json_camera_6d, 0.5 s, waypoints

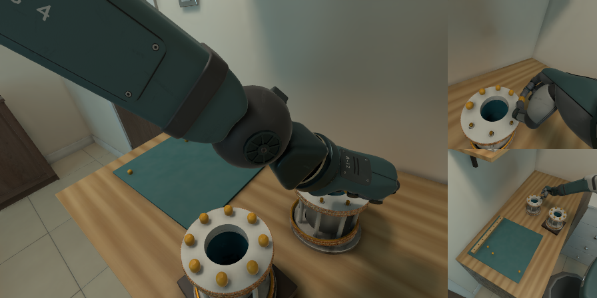R 193 66 350, 29 45 84, 93 6 -36, 3, tips 18 33 107, 18 58 108, 7 43 69. Base. Camera 425, -13 -81 -57
{"arm": {"position": [0.193, 0.066, 0.350], "rotation": [0.208, -0.891, 0.404, 0.933, 0.057, -0.356], "gripper": 0.003, "thumb": [0.018, 0.033, 0.107], "index": [0.018, 0.058, 0.108], "middle": [0.007, 0.043, 0.069]}, "base": [0.000, 0.000, 0.000]}

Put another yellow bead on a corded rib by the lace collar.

{"arm": {"position": [0.196, 0.075, 0.351], "rotation": [0.215, -0.891, 0.400, 0.931, 0.063, -0.361], "gripper": 0.000, "thumb": [0.018, 0.034, 0.106], "index": [0.018, 0.055, 0.107], "middle": [0.007, 0.043, 0.069]}, "base": [0.000, 0.000, 0.000]}
